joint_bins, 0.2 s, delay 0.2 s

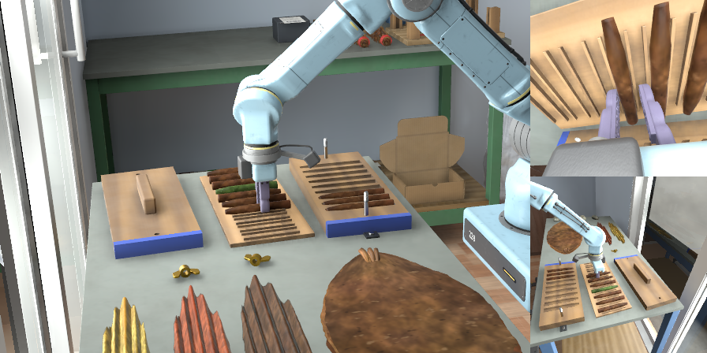R joints -5 38 -9 94 -7 56 -25, 606 -6 26, 0 0 -100, 5 -100 0, 23. Torso joints 396. Camera 813 1495 627, -13 -93 -34, -99 16 -5

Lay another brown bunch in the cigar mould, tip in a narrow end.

128 128 128 128 128 128 128 46 128
